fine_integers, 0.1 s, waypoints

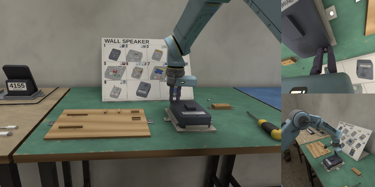R 645 -85 860, -1 0 -100, 41 91 0, 13. Base. Camera 79 264 1091, 89 -34 -31, -35 -94 3
64457,-8529,85994,-6598,-30656,59,1299,0,0,0

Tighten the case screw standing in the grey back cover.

64267,-8476,86027,-2246,-31298,80,1228,-7,2,6
